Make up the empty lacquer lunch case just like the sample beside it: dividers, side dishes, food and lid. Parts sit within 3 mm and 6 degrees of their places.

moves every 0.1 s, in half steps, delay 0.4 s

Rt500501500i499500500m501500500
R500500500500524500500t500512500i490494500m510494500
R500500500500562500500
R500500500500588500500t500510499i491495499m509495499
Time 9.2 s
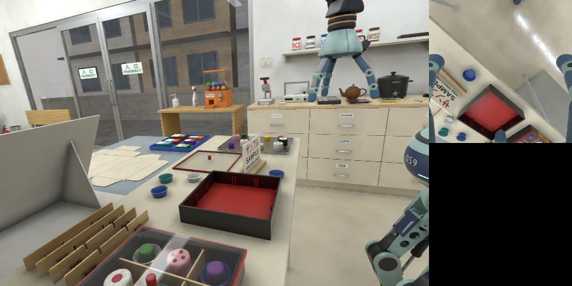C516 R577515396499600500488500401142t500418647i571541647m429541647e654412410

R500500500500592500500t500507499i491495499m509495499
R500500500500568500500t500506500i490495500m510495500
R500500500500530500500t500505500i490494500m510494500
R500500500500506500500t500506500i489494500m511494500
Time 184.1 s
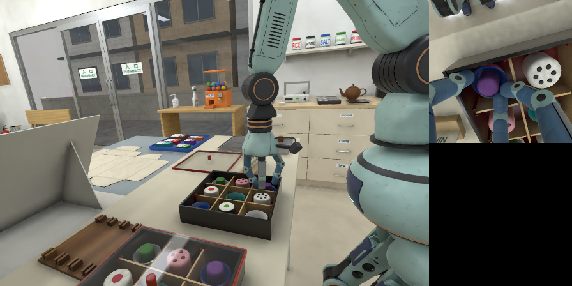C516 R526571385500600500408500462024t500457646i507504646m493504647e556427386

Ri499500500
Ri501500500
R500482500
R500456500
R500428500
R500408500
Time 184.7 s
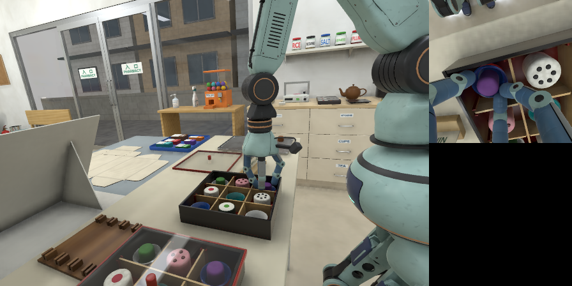C516 R526571385500600500408500462023t500457646i506504647m492504647e556427386

R506406519500504500500
R516416544500510498500
R524446568500514498500
R531476587500516498500
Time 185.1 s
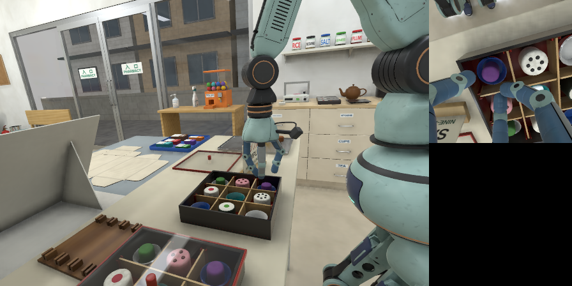C516 R526559385500600500408500462024t500457646i507504647m492504647e564421386

R536494599500518498500
R537500602500518500500
R537500602502516500500
R537500604502516498500
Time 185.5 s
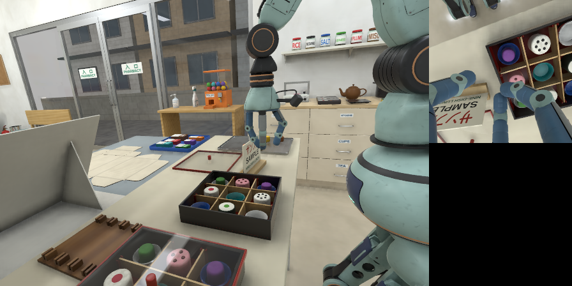C516 R530544396499600500405499469024t500457646i508504647m492504647e582413387

R535502601502516498500
R535502601502516500500
R537502602502518500500
R537502602502518498500
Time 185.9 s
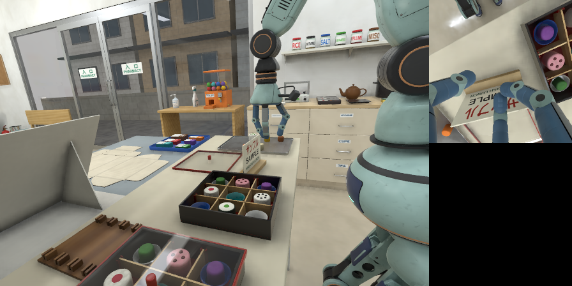C516 R538543418500600499402499481024t500457646i508504647m492504647e585412392

R537502602502516498500
R537502604502516498500
R537502604502516498500
R537502602502516498500
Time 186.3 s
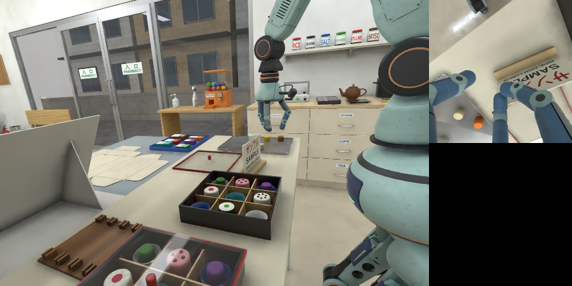C516 R545543439499600499400499494024t500457646i508504647m492504647e585414399

R537502604502518498500
R537502604502518500500
R537502602502516500500
R539502604502516498500
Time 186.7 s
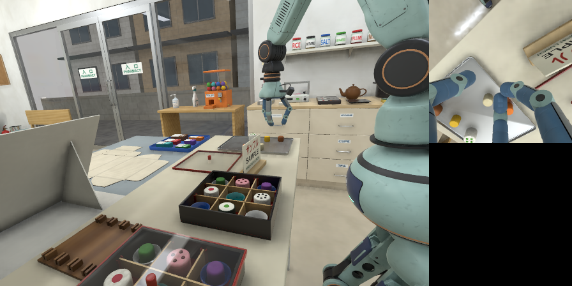C516 R553543461500600499400500506024t500457646i508504647m492504647e584417409

R537502602502516498500
R536502599502516500500
R536504599502518500500
R536508597502516500500
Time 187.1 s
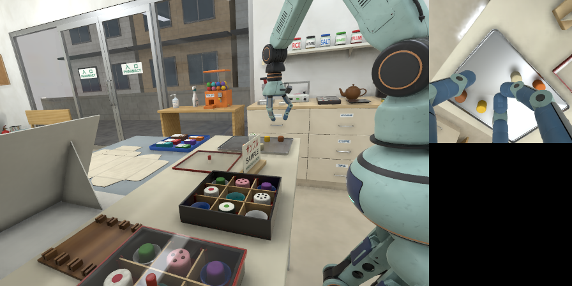C516 R562543484500600499402500518024t500457646i508504647m492504647e584422422

R530536577502514500500
R516572546502512498500
R506580523502508498500
R501564506
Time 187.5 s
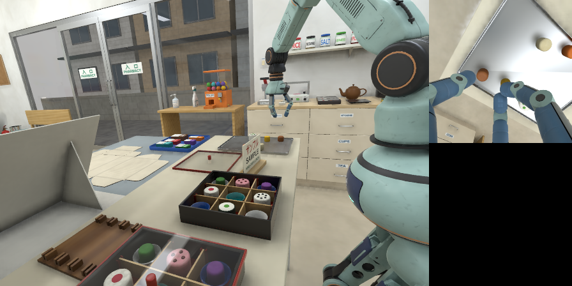C516 R570544506500600499405500531024t500457646i508504647m492504647e586430435

R500540498
R500516498
hold
hold
